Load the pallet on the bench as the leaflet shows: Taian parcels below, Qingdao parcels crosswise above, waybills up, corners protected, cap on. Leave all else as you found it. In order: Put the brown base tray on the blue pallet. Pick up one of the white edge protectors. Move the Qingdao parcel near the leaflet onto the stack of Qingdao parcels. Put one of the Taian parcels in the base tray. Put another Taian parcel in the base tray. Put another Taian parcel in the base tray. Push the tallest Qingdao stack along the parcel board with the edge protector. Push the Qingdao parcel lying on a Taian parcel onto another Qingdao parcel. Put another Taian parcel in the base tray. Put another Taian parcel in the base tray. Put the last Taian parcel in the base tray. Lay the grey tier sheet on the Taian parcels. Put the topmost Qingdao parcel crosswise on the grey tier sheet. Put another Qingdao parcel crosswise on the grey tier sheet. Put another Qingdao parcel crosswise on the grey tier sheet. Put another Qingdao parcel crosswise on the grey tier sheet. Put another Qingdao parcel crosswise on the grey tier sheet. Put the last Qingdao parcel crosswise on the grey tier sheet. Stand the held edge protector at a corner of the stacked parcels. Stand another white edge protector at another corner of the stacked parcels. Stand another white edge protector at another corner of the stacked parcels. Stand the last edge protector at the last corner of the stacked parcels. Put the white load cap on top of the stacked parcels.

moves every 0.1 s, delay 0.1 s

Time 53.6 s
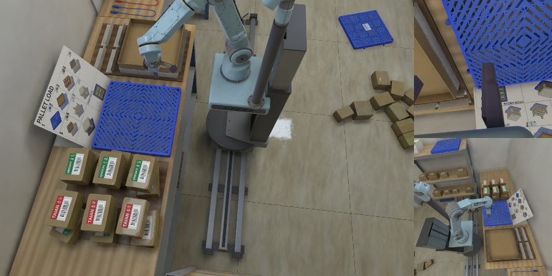C567 R445784446500600500489500401072e508694481

hold
R500497500
R500490500e500491500
R500482500e500482500
R500478500e500478500
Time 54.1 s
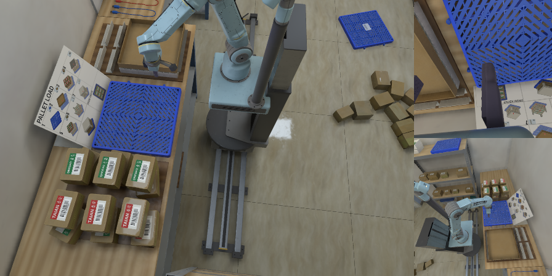C567 R445779446500600500489500401072e508690481

R500478500e501479500
R500480500e500480500
R500487500e498484500
hold
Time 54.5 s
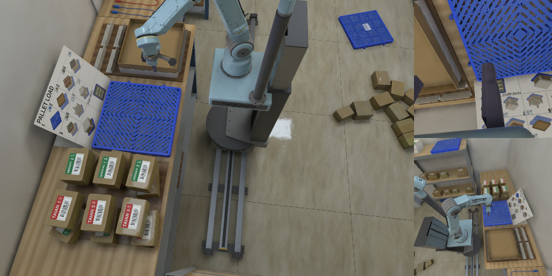C567 R445772446500600500489500401072e508683481

hold
hold
hold
hold
R492516515500500500460
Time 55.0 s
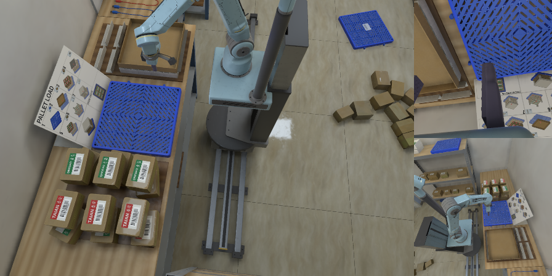C567 R445771446500600500489500401072e508681481

R483532531500500500460
R477541540500500500460
R477542541500500500464
R478543542
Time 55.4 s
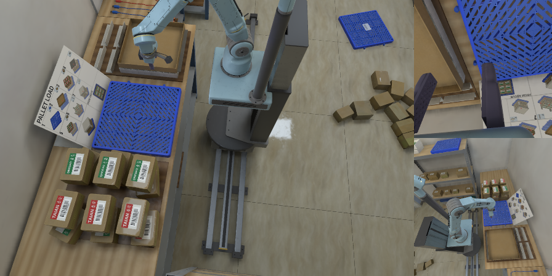C567 R439783457501600500489500401048e500684483

R476545544
R476545544
R477542542
R479540539
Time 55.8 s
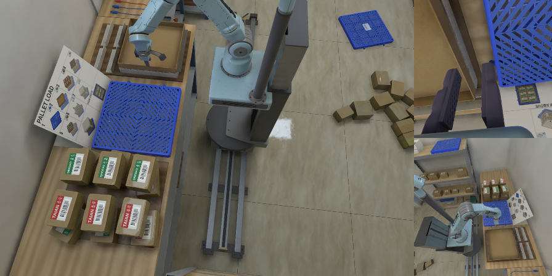C567 R429802476501600500489500401025e484692489

R482534533
R489520520
hold
hold
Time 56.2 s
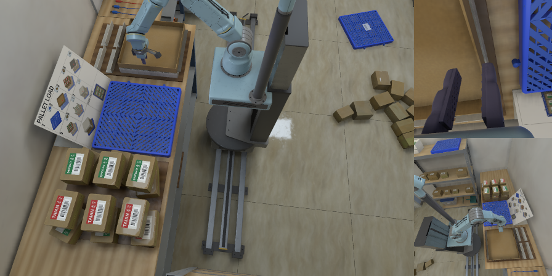C567 R421816490501600500489500401025e472702496

hold
R500514500
R500527501
R500529501500501500500
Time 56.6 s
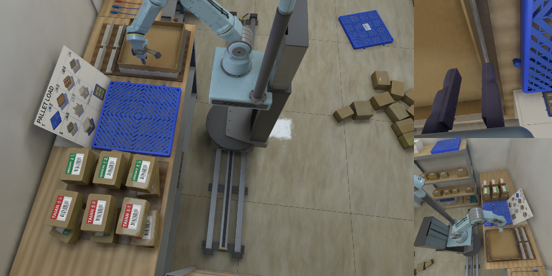C567 R421818490501600500489500401025e471703496

R500525502
R501521503
R500517503
R500509502
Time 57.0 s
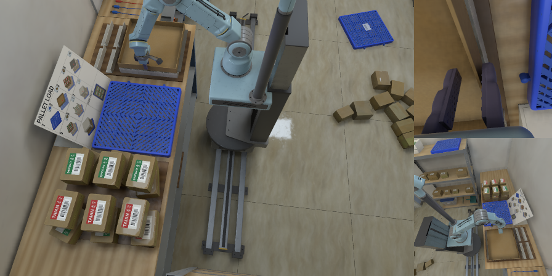C567 R421830491501600500488500401025e464710496

R500503500
R500501500
hold
R500500500501500500475
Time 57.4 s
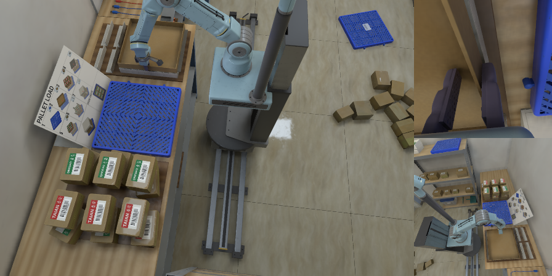C567 R421832491501600500488500401025e463711496

hold
R500500500500500500500
hold
R500500500
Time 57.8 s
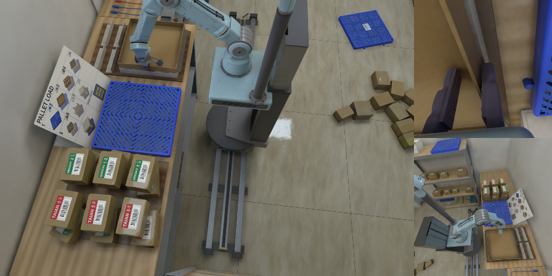C567 R421832491501600501488501401025e463711495

hold
hold
hold
hold
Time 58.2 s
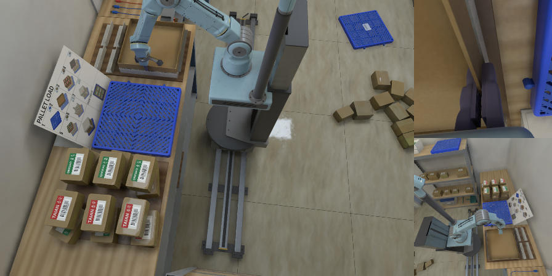C567 R421833491501600500488500401002e463711496

hold
R499489493
R498480482
R496485461
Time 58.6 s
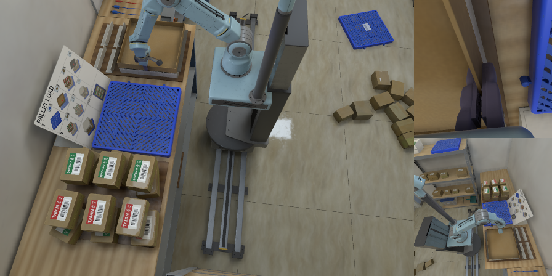C567 R421828488500600500488500401002e465709494

R492496442
R491502432
R492501433
R492501433
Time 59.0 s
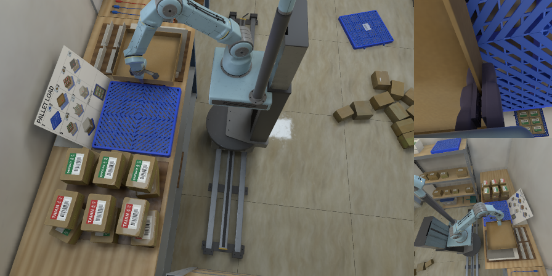C567 R418828464501600500488500401002e464710481

R492502432
R492501433
R492501433
R491502433
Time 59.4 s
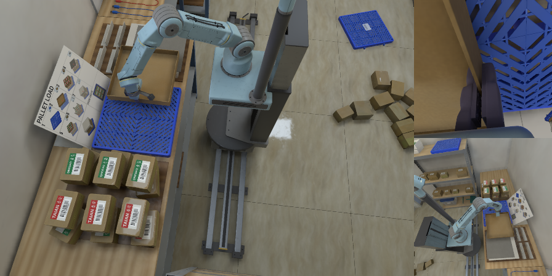C567 R415828435501600500488501401002e464716462

R491501433
R492501433e499528465
R492501434
R492502436
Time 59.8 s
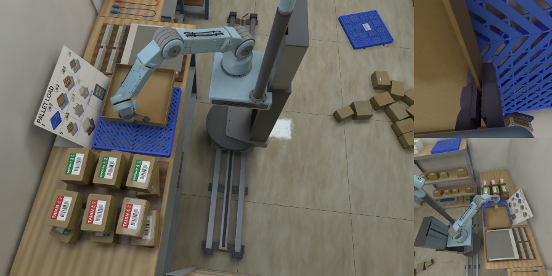C567 R411829405501600501488501401002e464727445

R493502444
R496500466
R498500490
hold
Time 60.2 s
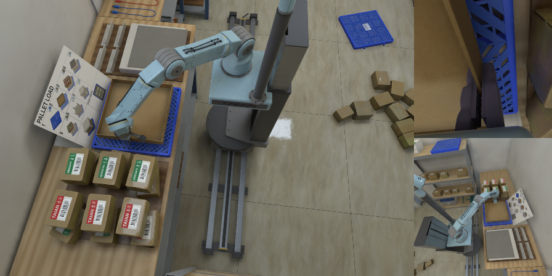C567 R409829386501600501488501401002e464741433

hold
R500511500
R500522500
R500522499
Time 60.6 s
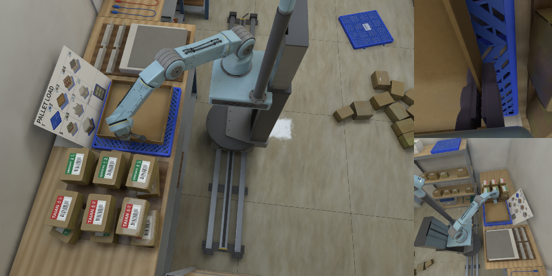C567 R409833386501600500488500401002e464743432

R500513500501500500500
R501506500
R501504500500500500512
hold
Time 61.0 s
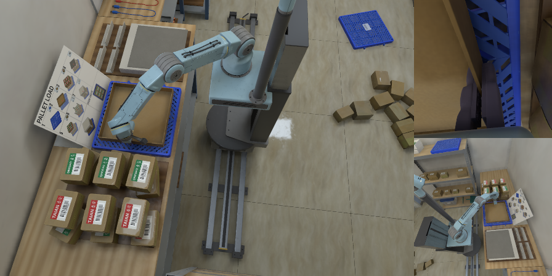C567 R409838386500600500488500401003e463747431

R500501501
hold
hold
hold
R500483499
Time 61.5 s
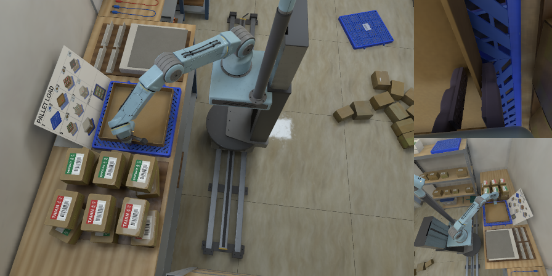C567 R409838386501600500488501401018e463747431

R501466499500498500500
R507458505498489502500
R513461511497480504500
R516464516495474505500
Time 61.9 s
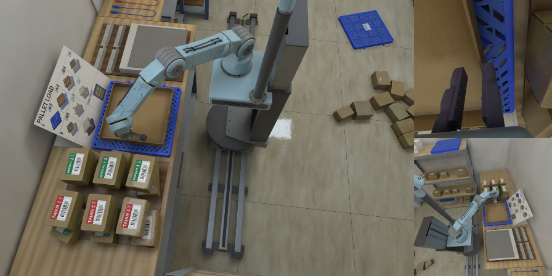C567 R410827387499600499495499400018e465738434

R518467517495471506500
R519468518495470506500
R521467517494470506500
R520468517494471506500
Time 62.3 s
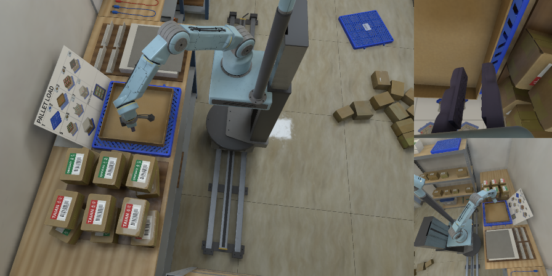C567 R419810395492599488542493410018e472713451

R520467518495470506500
R520467518495470506500
R520467518495470505500
R520469517495471505500
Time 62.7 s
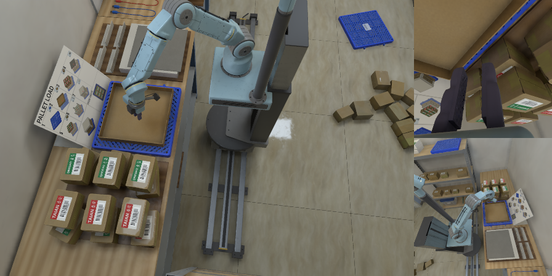C567 R427796402491597476578492438018e477700468

R518472515495473505500
R511483509497484503500
R503494503499495501500
hold
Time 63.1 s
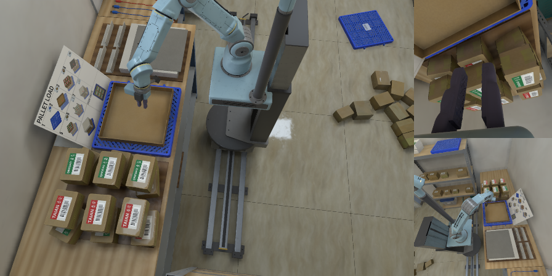C567 R434786408494595468593494465018e481695478

hold
R489508517500514498500
R477516535501528496500
R469521548501538495500
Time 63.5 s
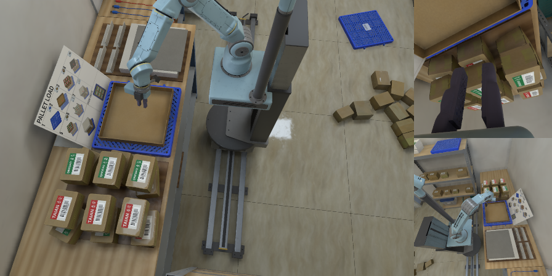C567 R432787410492595469591494458018e481695478

R467523552501542495500
R466525554501544494500
R465525555501544494500
R465525555500545495500
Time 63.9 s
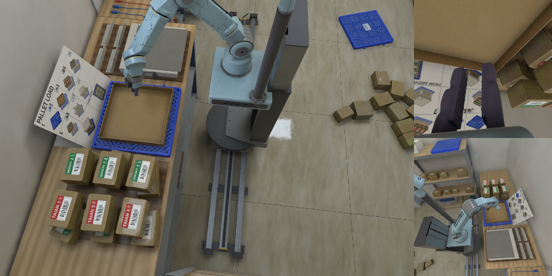C567 R418797432484596478549488413018e478697479

R466524554499544495500
R466524554498544495500
R466525555497545496500
R466525555496545496500
